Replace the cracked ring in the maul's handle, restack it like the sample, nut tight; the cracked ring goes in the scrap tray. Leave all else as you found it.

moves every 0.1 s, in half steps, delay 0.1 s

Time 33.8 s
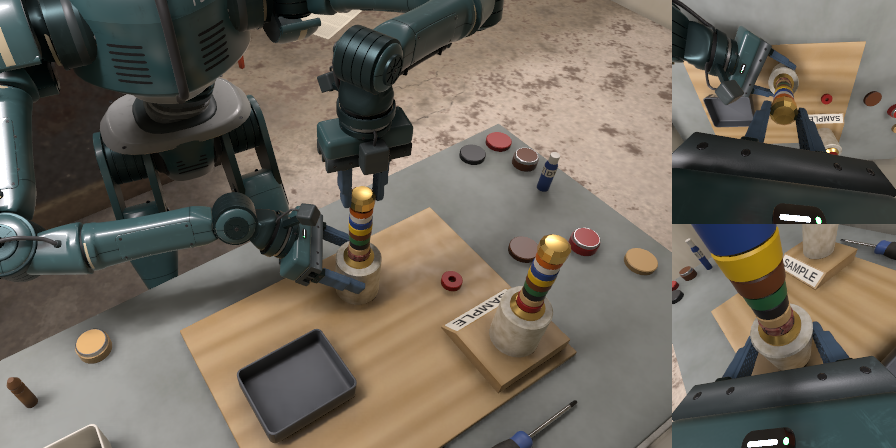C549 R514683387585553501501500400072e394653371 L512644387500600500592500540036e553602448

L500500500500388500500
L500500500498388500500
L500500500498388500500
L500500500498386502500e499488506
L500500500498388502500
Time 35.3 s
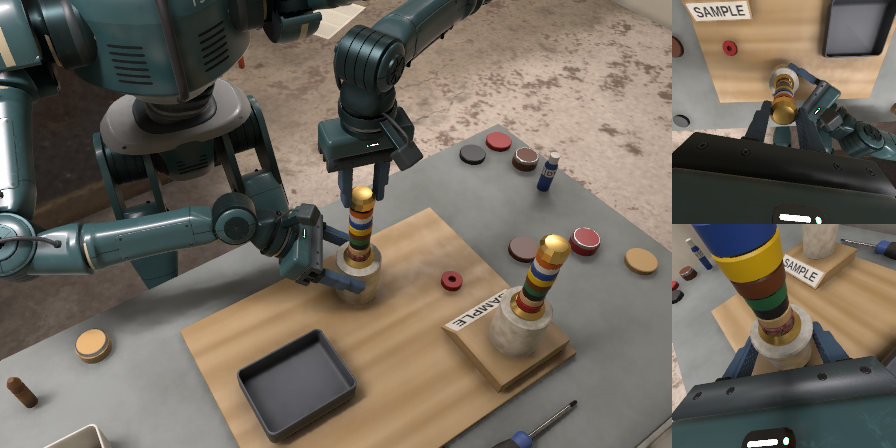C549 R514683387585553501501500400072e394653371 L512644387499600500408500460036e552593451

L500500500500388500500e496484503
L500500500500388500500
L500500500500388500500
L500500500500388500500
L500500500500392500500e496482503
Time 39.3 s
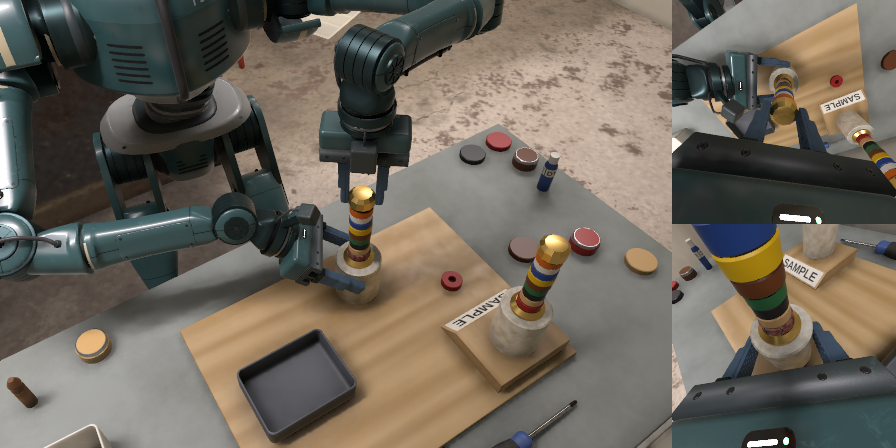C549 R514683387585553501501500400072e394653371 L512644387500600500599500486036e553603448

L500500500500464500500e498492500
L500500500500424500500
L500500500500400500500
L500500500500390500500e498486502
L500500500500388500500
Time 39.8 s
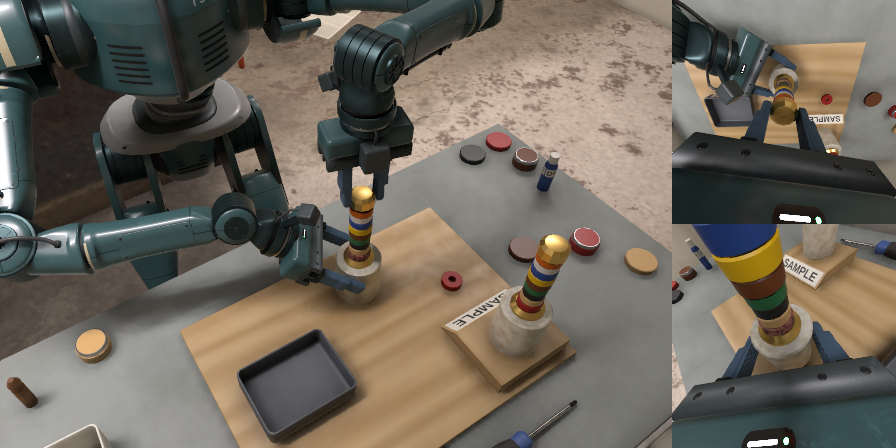C549 R514683387585553501501500400072e394653371 L512644387500600500592500540036e553602449

L500500498500388500500
L500500498500388500500
L502500500498388500500
L502500500498388500500e499486504
L502500500500388500500
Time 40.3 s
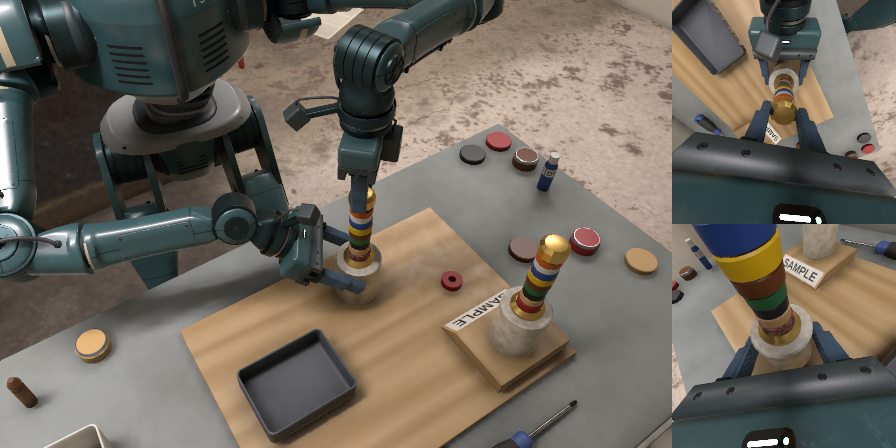C549 R514683387585553501501500400072e394653371 L512644387500600500511500599036e553600449

L500500500498388500500
L500500500498388498500
L502500498500388500500e498484504
L502500498500390500500
L500498500498388498500
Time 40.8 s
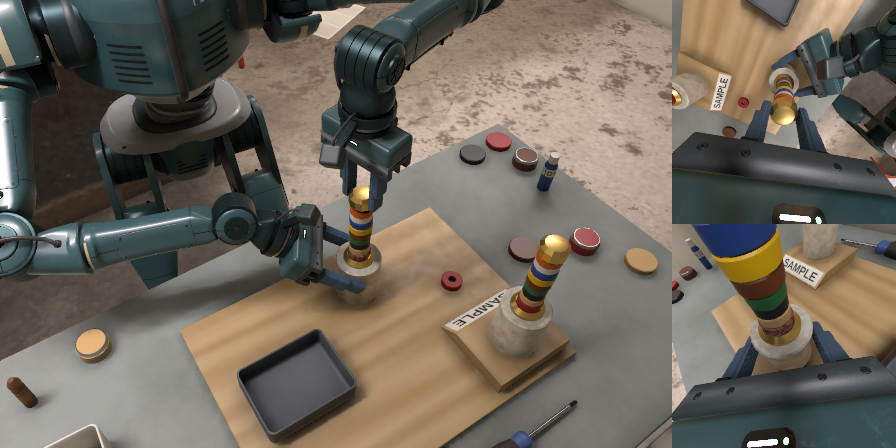C549 R514683387585553501501500400072e394653371 L512644387499600501419499559036e553596450

L500498500498388498500
L502498500500388500500
L502498500500388500500e496482503
L500498500500388498500
L500498500500388498500
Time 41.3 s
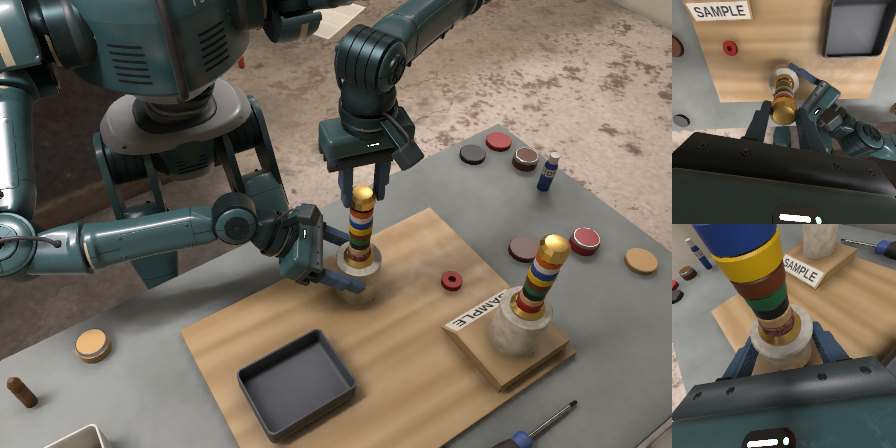C549 R514683387585553501501500400072e394653371 L512644387499600500408499460036e552593451

L500498500500388500500
L500498500500388500500
L500498500500388500500e494480503
L500498500500390500500
L500498500498392500500
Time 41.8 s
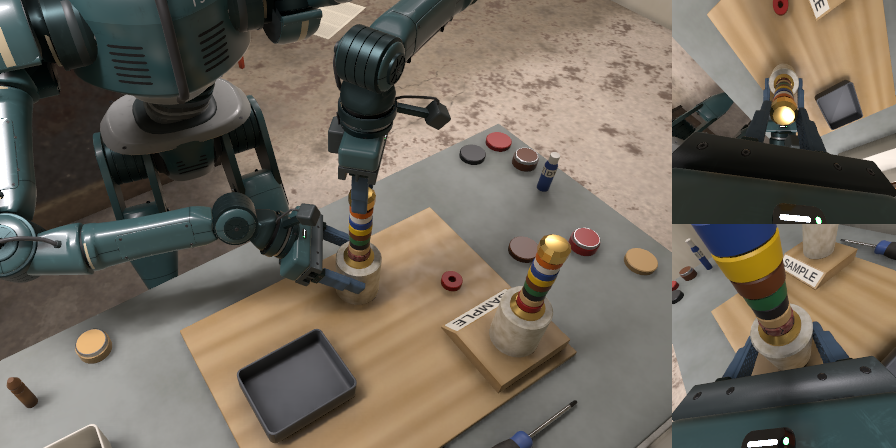C549 R514683387585553501501500400072e394653371 L512644387500600500489500401036e551589451

L500500500498412500500
L500500500500436500500
L500498498500464500500
hold
hold
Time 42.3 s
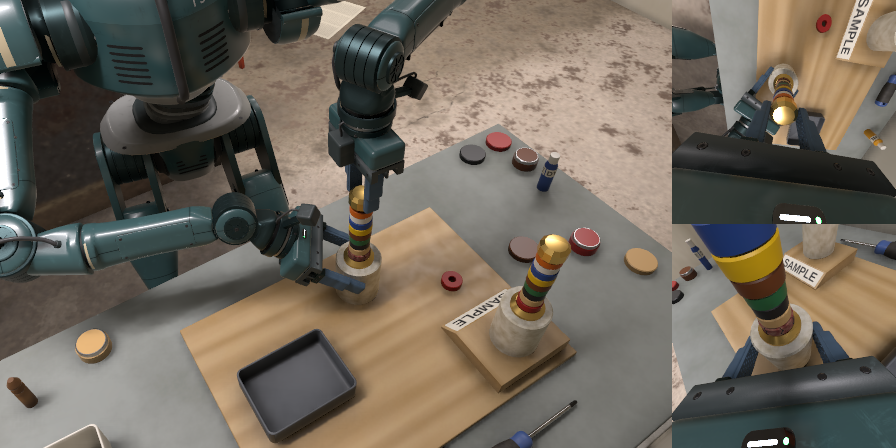C549 R514683387585553501501500400072e394653371 L512644387500600500548500412036e550587452

hold
L500498500
L500492500
L500488500
L500488500
L500492500
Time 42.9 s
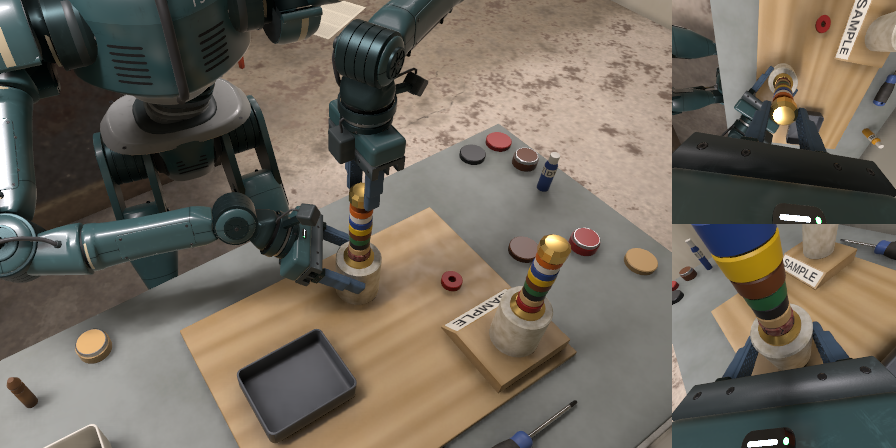C549 R514683387585553501501500400072e394653371 L512642387500600500548500412036e550586452

L500496500
hold
hold
L500488500
L500476498500504500500
L505474491500518500500
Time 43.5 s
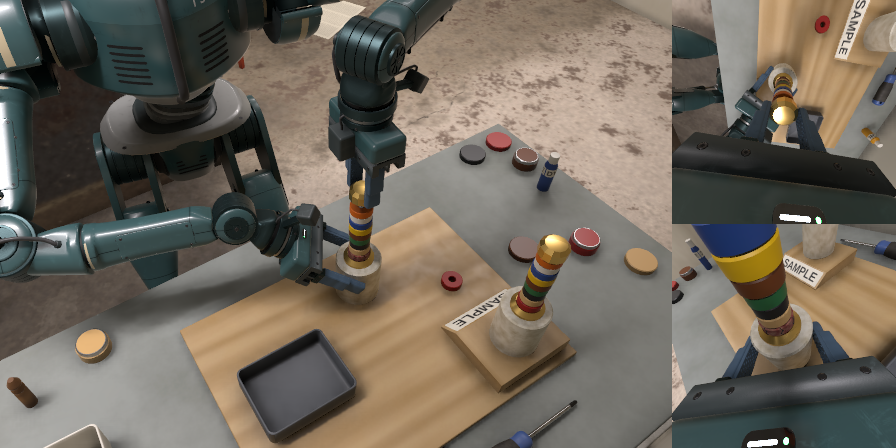C549 R514683387585553501501500400072e394653371 L513641387500600500548500412036e550586452

L510480485500534500500
L517488476502558500500
L524494467500580500500e494508481
L527500463500592500500e493510479
L527502461500596500500
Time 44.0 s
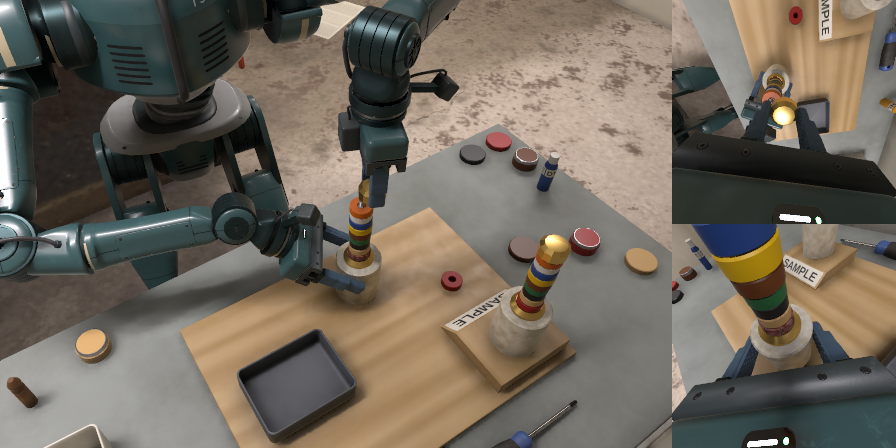C549 R514683387585553501501500400072e394653371 L516636381500600500507500400036e549586449

L527508461500596498500
L525512465500596498500
L522518469500596500500
L520522470500596500500
L519528474500596500500
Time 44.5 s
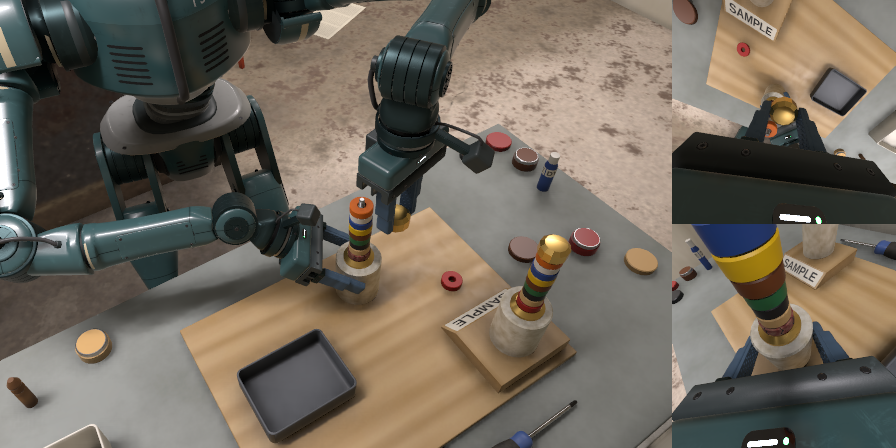C549 R514683387585553501501500400072e394654371 L523639371500600501426500432036e547592442

L517532476500596500500
L517536478500596500500
L515538476500596500500e494518485
L515538478500596500500
L517538478500596500500
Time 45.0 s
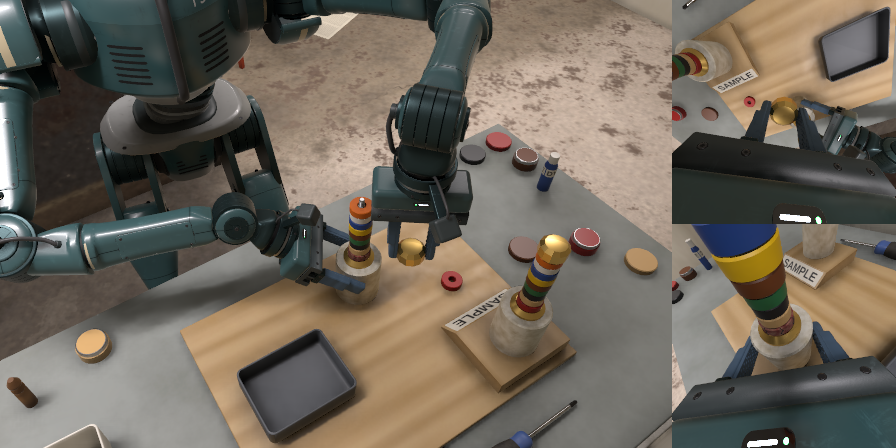C549 R514683387585553501501500400072e394653371 L528648365500600501401500515036e545598437

L517540478500596500500
L515540478500596500500
L515538478500596500500
L515538478500598500500
L512540481500596500500
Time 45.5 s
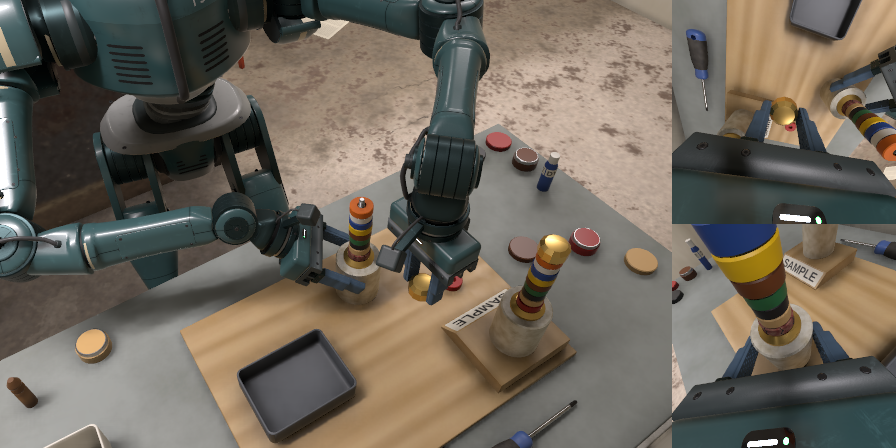C549 R514683387585553501501500400072e394653371 L532659359500600500450499587036e543605433

L512546485500590500500
L510564485500566500500
L507582489500534500500
L505594493
L502594498
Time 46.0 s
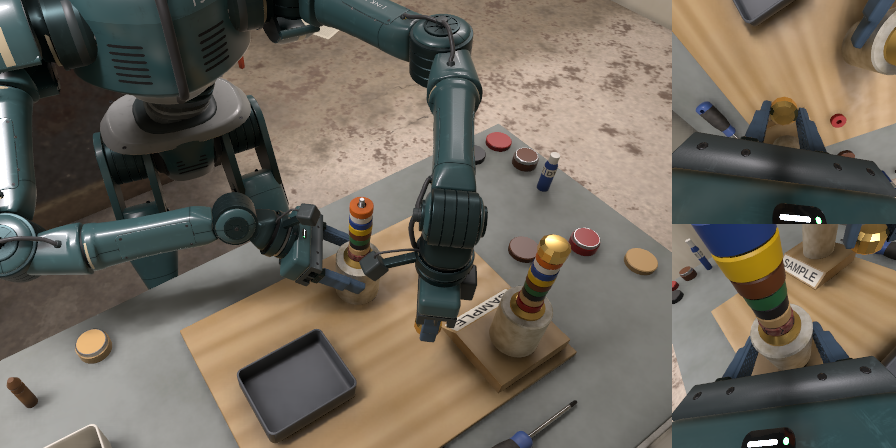C549 R514683387585553501501500400072e394653371 L535675354500600500515500599036e540614429

L500576500
L500554500498502500500
L500532500
L500518502500500500500
hold
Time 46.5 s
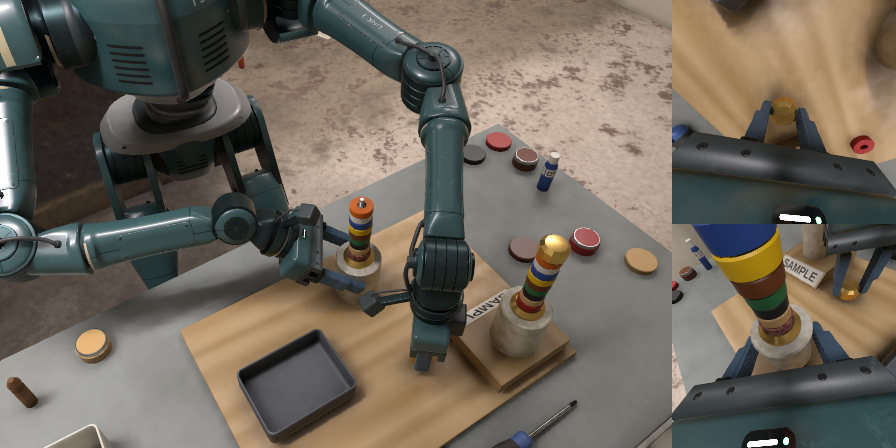C549 R514683387585553501501500400072e394653371 L536694354500600500517500599036e538623428

L500502500500500500516
hold
hold
hold
hold
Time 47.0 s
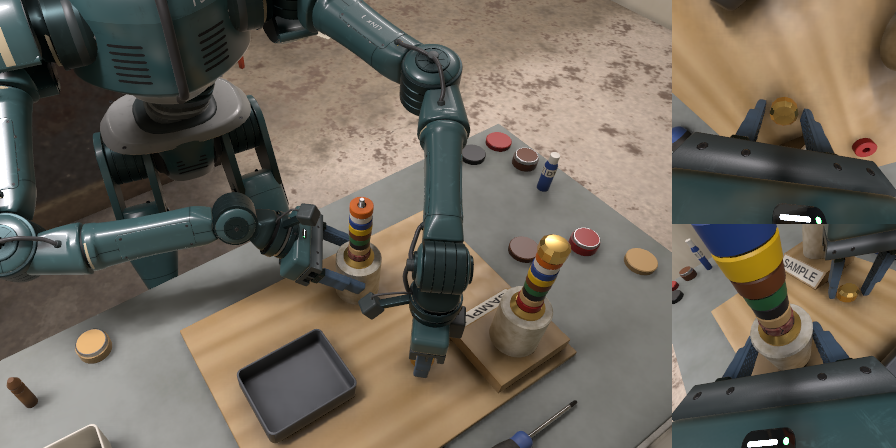C549 R514683387585553501501500400072e394653371 L536695354500600500517500599052e538624428

hold
L500488500
L498474502
L495452507501500504497
L492434517503500508497
L486422532504500519500e532458530
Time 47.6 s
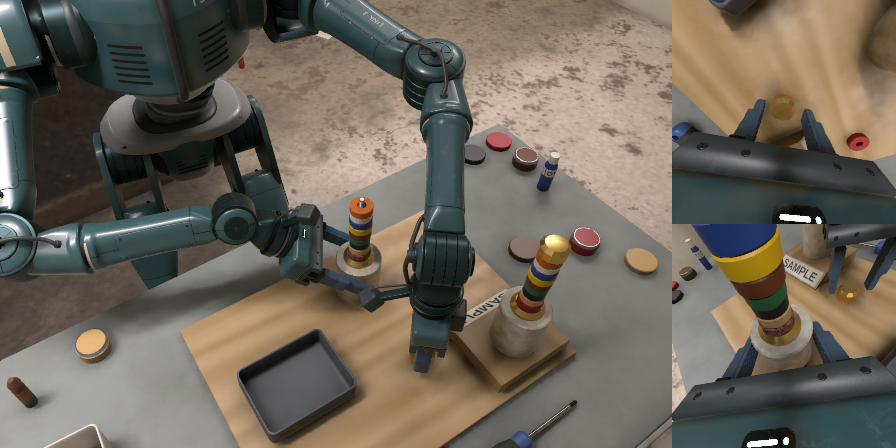C549 R514683387585553501501500400072e394653371 L535690355499600500517500599050e540621429

L478418546505500527500e539464541
L475416553506500531500
L475414555506500531500
L475414555506500531500
L473414553506500531500
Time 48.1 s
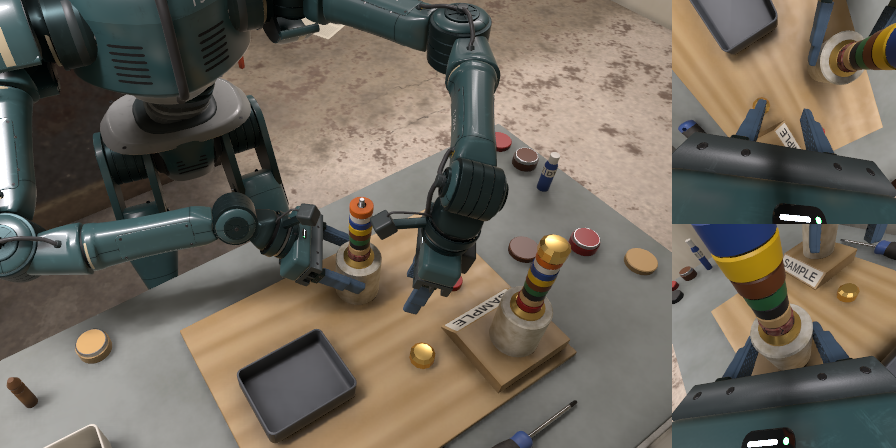C549 R514683387585553501501500400072e394653371 L530667367476597504517500599049e549613440

L473412555506500533500
L473414555506500531500
L469426551506500529500
L460442543507500527500
L452470532504500519500
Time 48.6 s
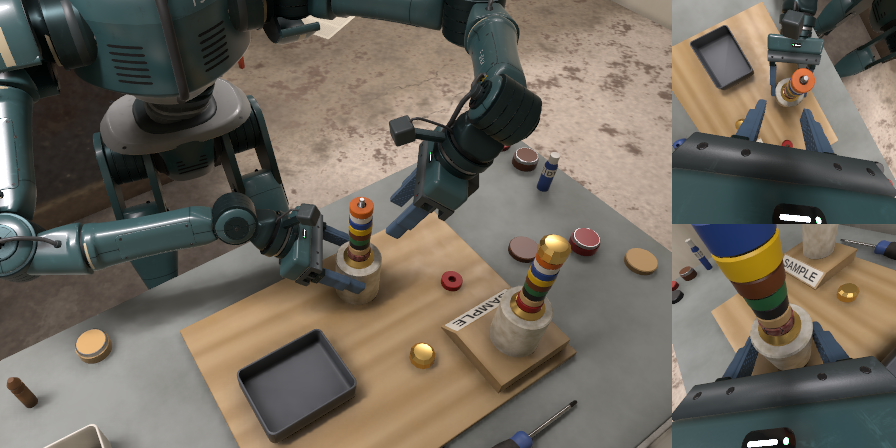C549 R514683387585553501501500400072e394653371 L523646380452588508516501599049e555609451

L447492521e506496515
L456504513
L471506504
L486506502
hold
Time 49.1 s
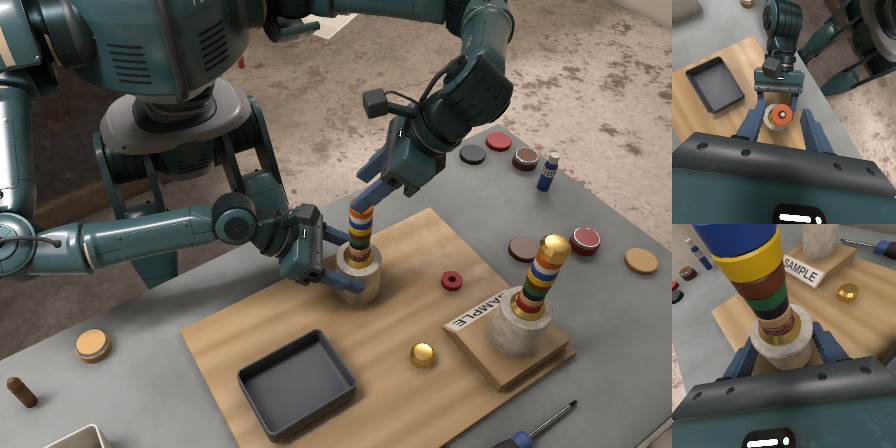C549 R514683387585553501501500400072e394653371 L511641387443582509516500599049e557609454

hold
hold
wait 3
L502512500500500500497
L502522500
L502526500
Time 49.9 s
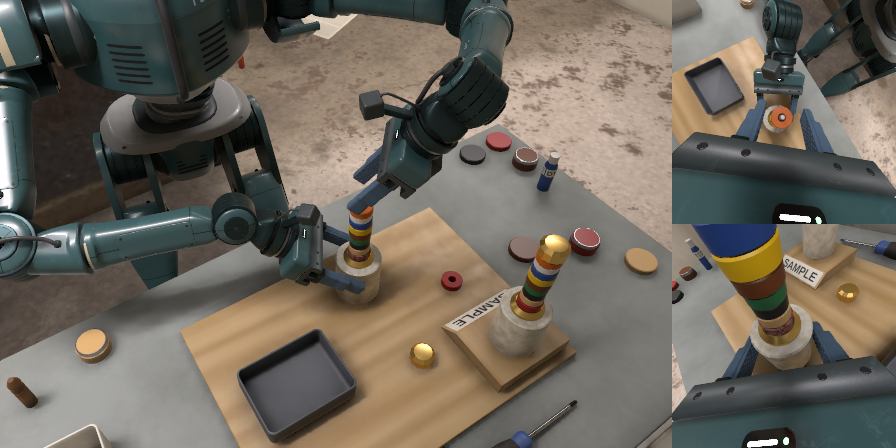C549 R514683387585553501501500400072e394653371 L510642387443582509516500599046e557610454

L502522500
L500514500
hold
hold
L500500500500500500460
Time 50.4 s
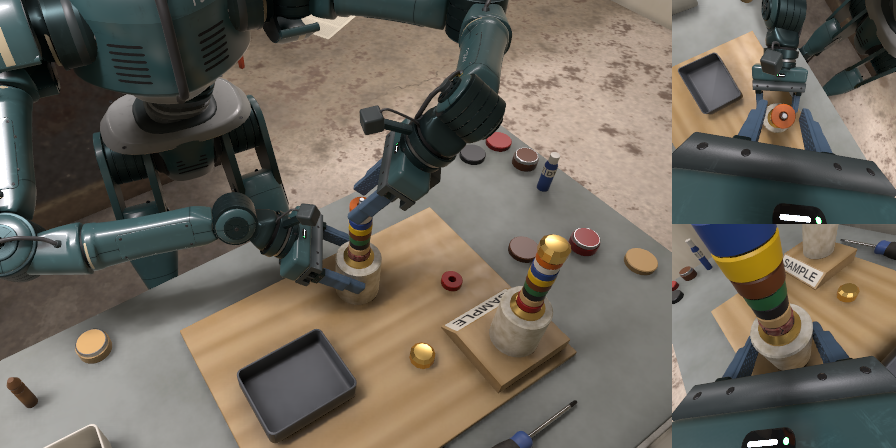C549 R514683387585553501501500400072e394653371 L510647387443582509516500599046e557612454

L500500500500500500460
L500500500500500500460
L500500500500500500467
hold
hold
L500486500
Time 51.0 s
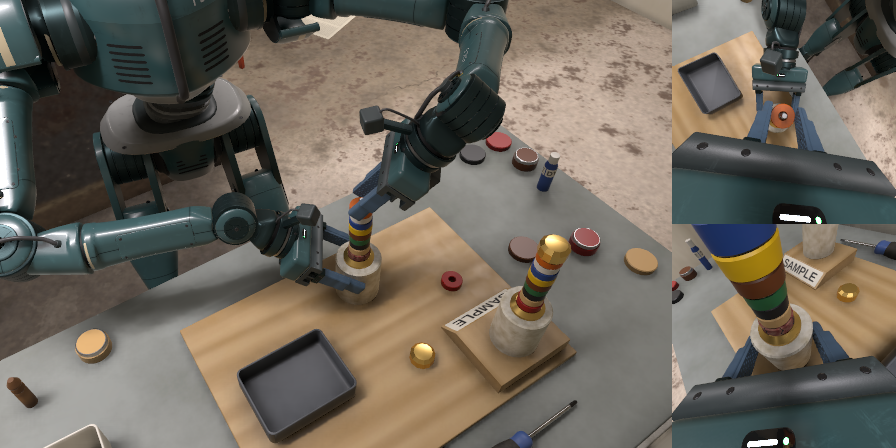C549 R514683387585553501501500400072e394653371 L510647387443582509516500599032e557612454

L500472500
L501456496
L503448488
L510462467500496500500
L519484448500492500500
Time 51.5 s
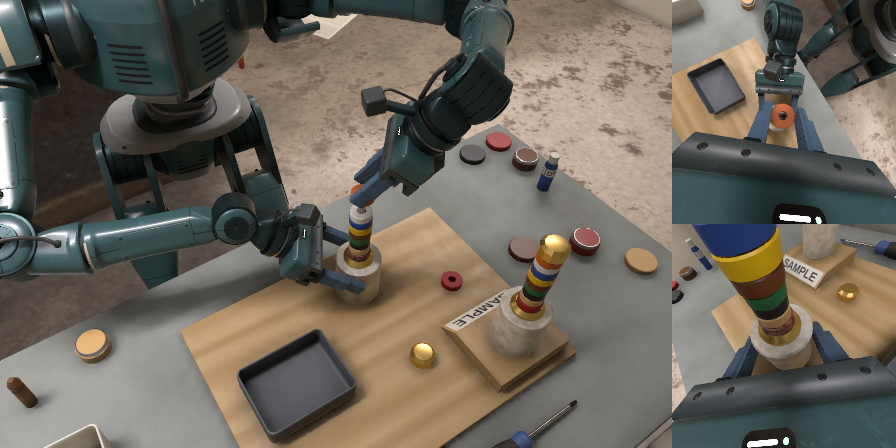C549 R514683387585553501501500400072e394653371 L511638386443582509516500599032e556608453

L522514438500490500500
L520540438500488498500
L516572450500486498500
L512594465500486500500e495530489
L509606475498486500500
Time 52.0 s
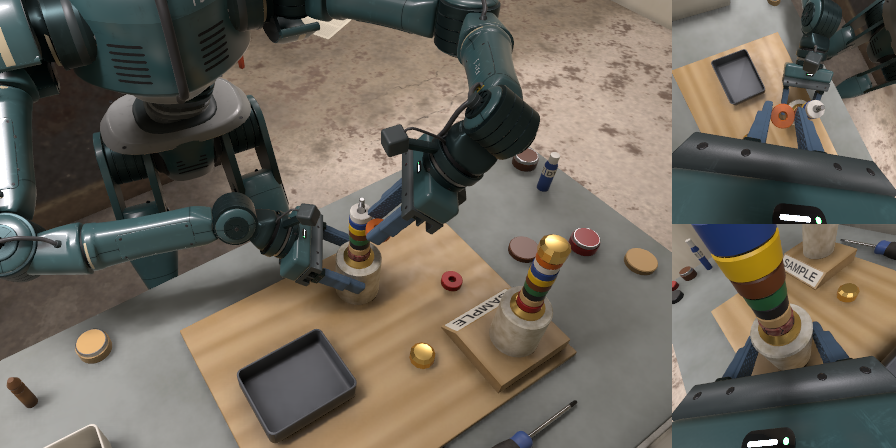C549 R514683387585553501501500400072e394653371 L515642372443582505508500600032e551610443

L507608479498486500500
L506608481500488500500
L506606481500488500500
L506604483498488498500
L503600488498490498500
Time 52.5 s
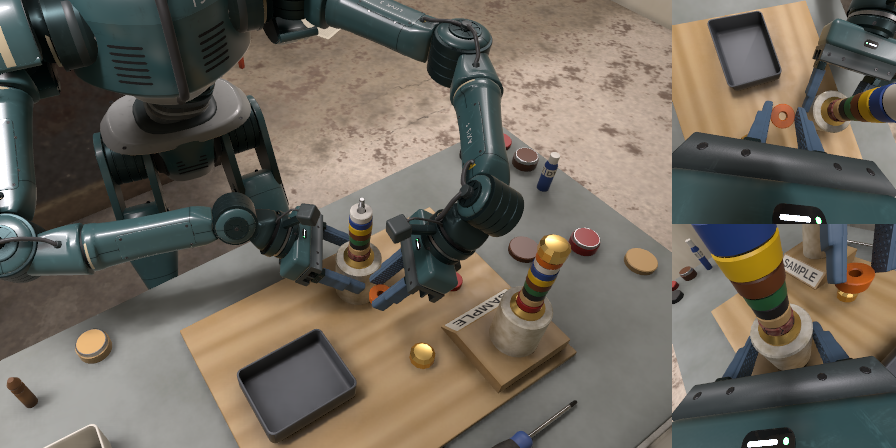C549 R514683387585553501501500400072e394654371 L518673365442582497495499600032e550622441

L503580494500496500500
L502558498
L500536500
L500518500
hold
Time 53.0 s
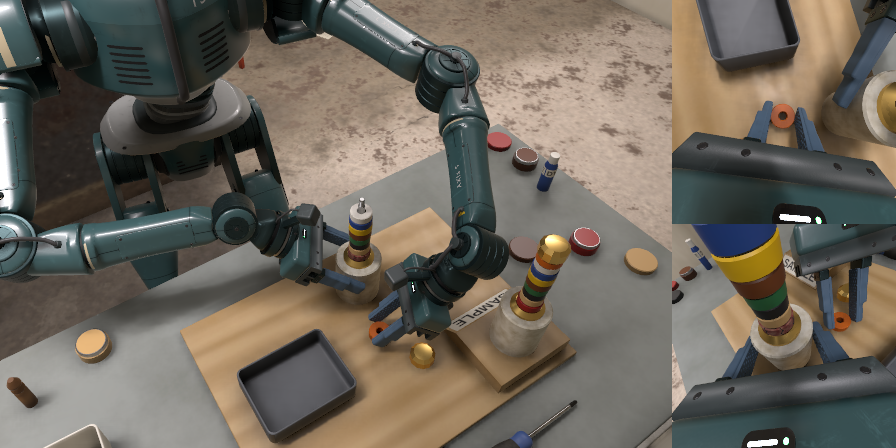C549 R514683387585553501501500400072e394654371 L518693363443582495491500600032e547632439

L500502500500500500514
hold
hold
hold
hold
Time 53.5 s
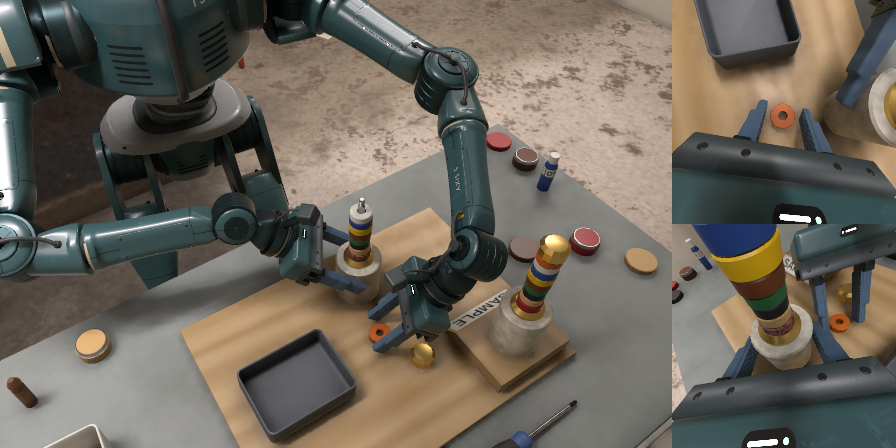C549 R514683387585553501501500400072e394654371 L518694363443582495491500600046e547632439

hold
L500488500
L500474500
L501454504
L502436512500504500500
L505420527500510500500
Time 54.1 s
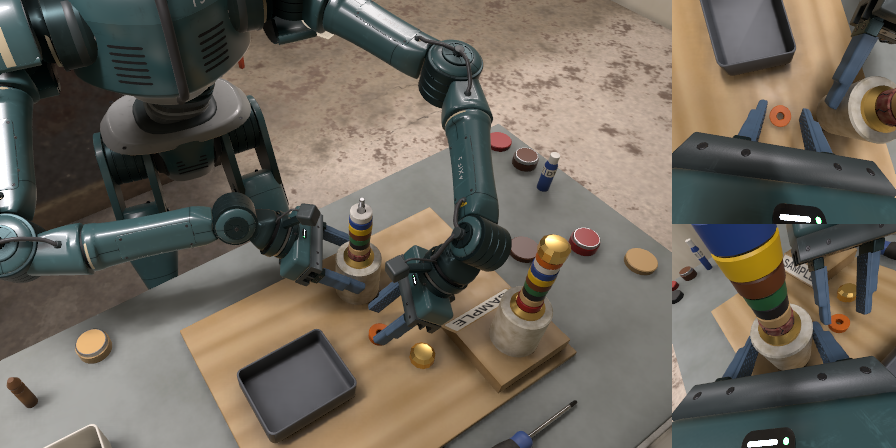C549 R514683387585553501501500400072e394654371 L519686364443582495491500600046e548630440

L509412537500514500500e524454529
L511410542500514500500e523452527
L511410544502516500500
L508410545502516500500
L508410545500516500500
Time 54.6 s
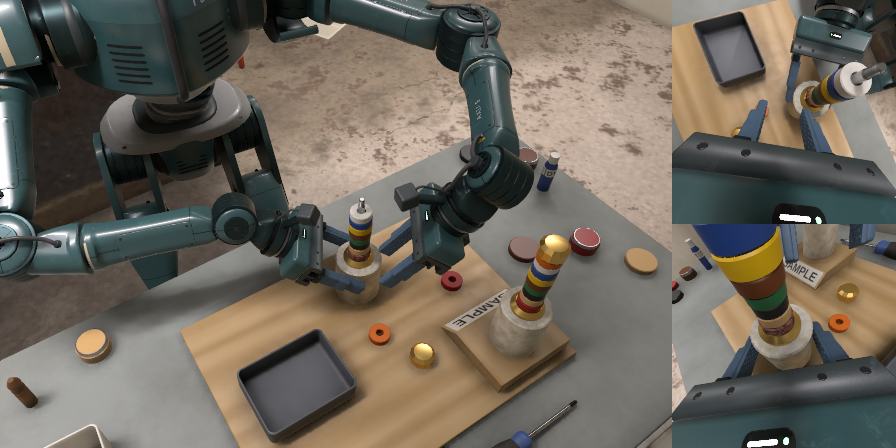C549 R514683387585553501501500400072e394653371 L521662374443582502504500600046e554618447

L507416543500516502500
L499428538502516502500
L482456530502510500500
L467482524500504500500
L456506517500502500500
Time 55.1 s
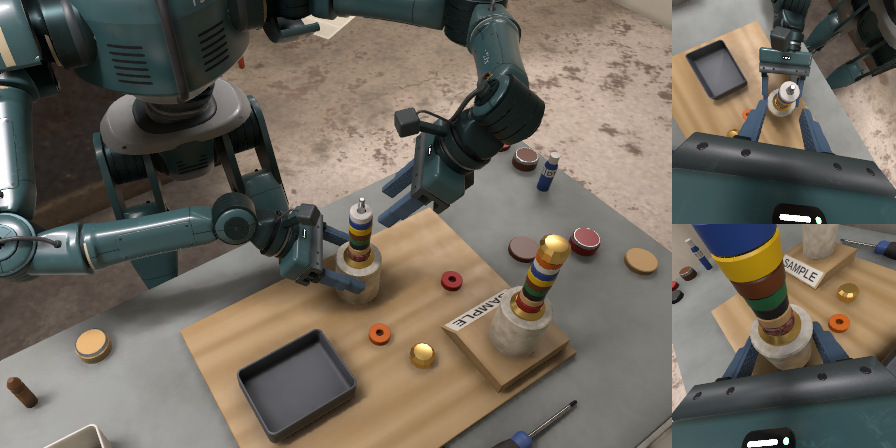C549 R514683387585553501501500400072e394653371 L519645385444582509516500599046e557611453

L450520510
L463526505
L481522504
L494512501
hold
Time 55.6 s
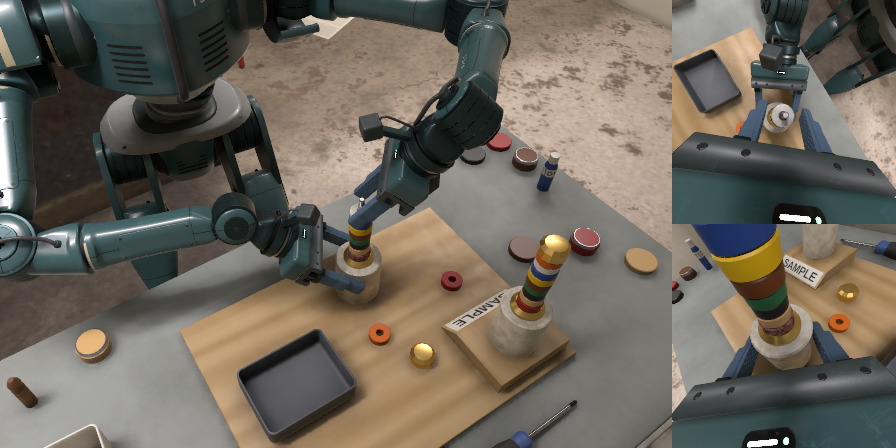C549 R514683387585553501501500400072e394653371 L510649387444582510516500599046e557613454

hold
L500500500500500500460
L500500500500500500460
L500500500500500500460
L500500500500500500466
hold
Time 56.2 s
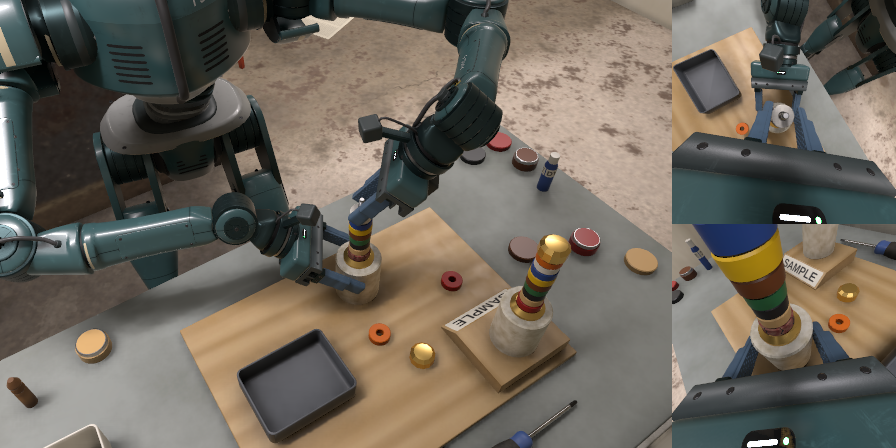C549 R514683387585553501501500400072e394653371 L510649387444582510516500599031e557613454

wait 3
L500490500
L500476500e500484502
L500454500e498472500
L502442500e497474496
L511448505500498500500
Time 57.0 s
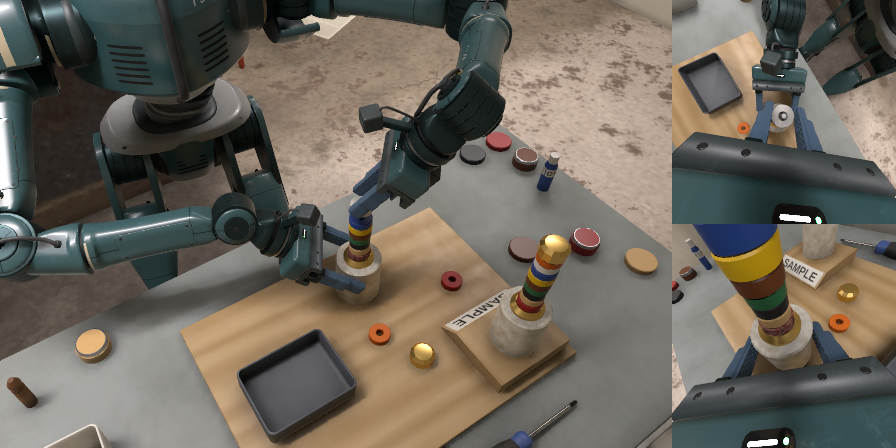C549 R514683387585553501501500400072e394654371 L510644387444582509516500599030e557610454

L525464511
L546484522500494502500
L557504527500490500500
L553534525500488500500
L540562517500488500500
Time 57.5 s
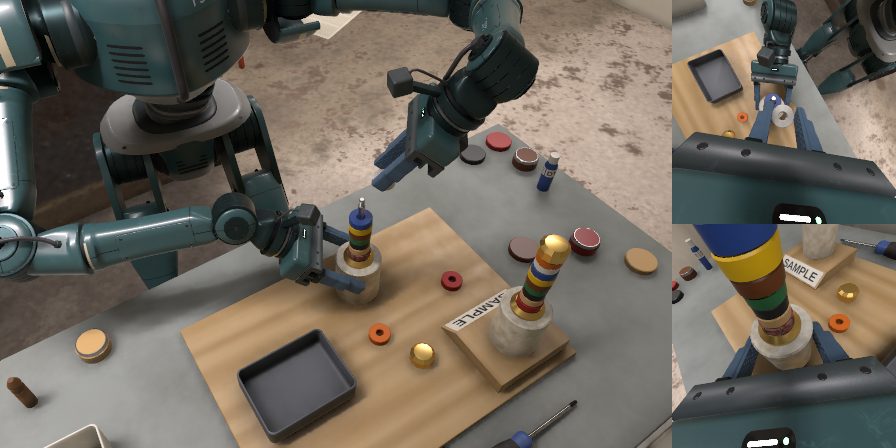C549 R514683387585553501501500400072e394653371 L519637391443582506512500599030e559608460

L525584511502488500500
L511596505500488500500
L506602501500488498500e505526523
L506602501500488498500
L508600501500488500500
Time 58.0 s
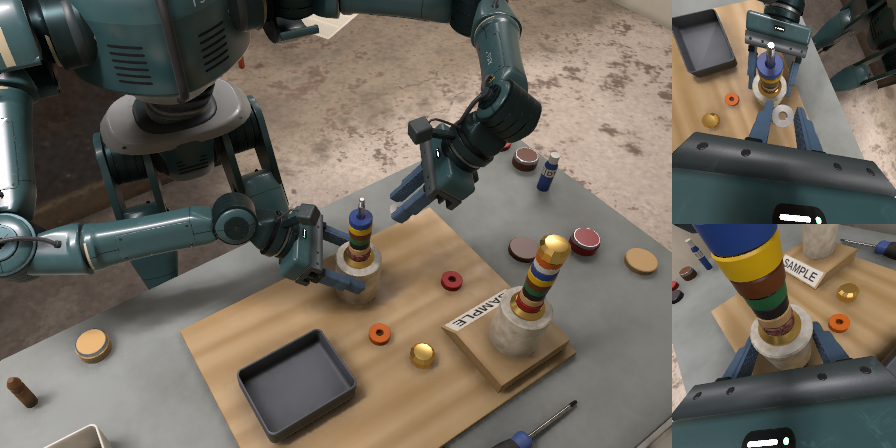C549 R514683387585553501501500400072e394653371 L525659394443582500500500600030e561616468

L506602503500488500500
L506596501498490500500
L504588501498494500500
L502570500
L500552500
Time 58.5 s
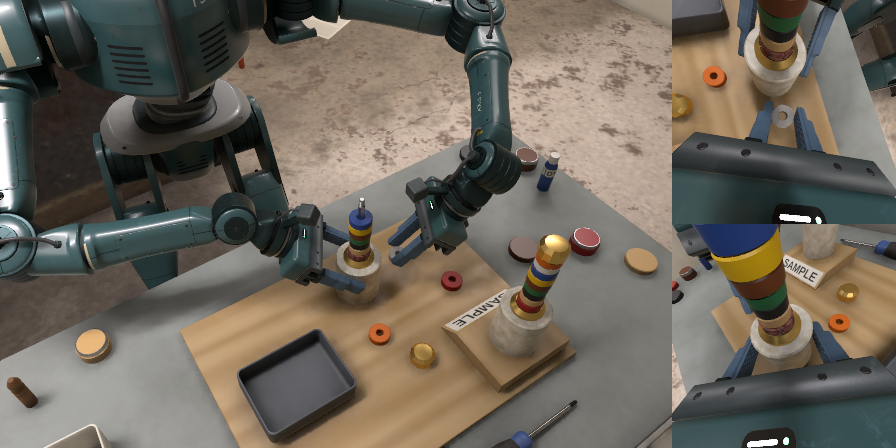C549 R514683387585553501501500400072e394654371 L527683394443582495491500600030e561625470

L500530500
L500516500
L500506500
L500502500500500500516
hold
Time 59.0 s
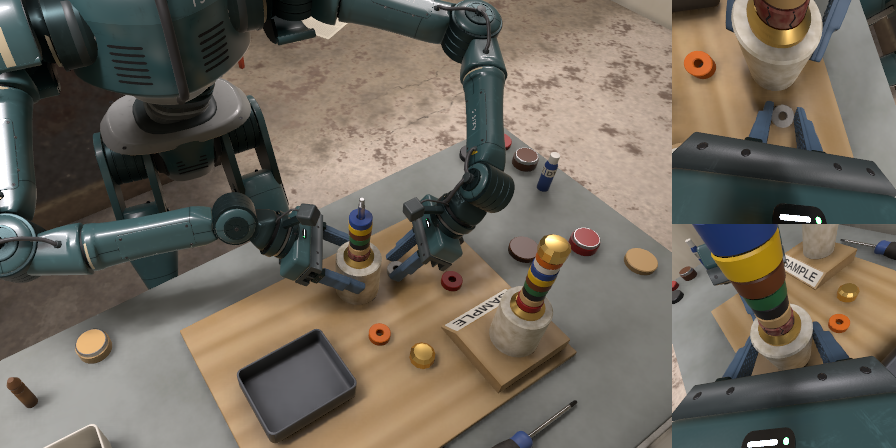C549 R514683387585553501501500400072e394654371 L527693394443582495491500600030e560628469

hold
hold
hold
hold
L500488500
L500472500
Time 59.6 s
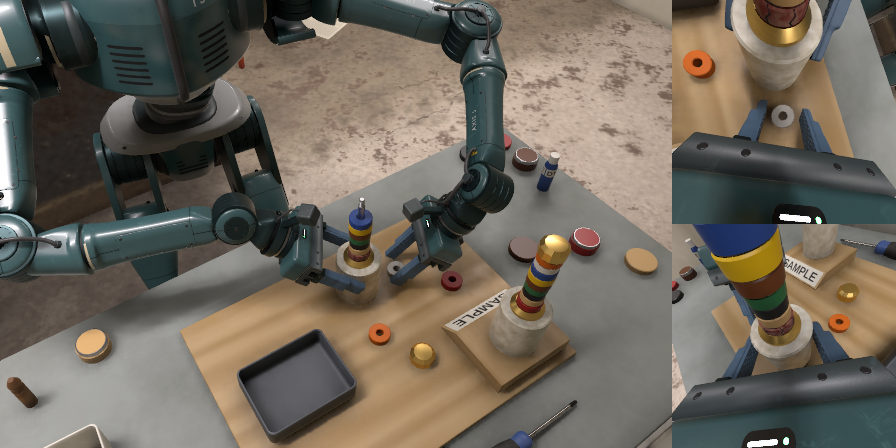C549 R514683387585553501501500400072e394654371 L527694394443582495491500600046e560628469

L499448496500502500500e504474502
L497428492500506500500
L494412485500510500500
L490402481502516500500
L491398477502518500500
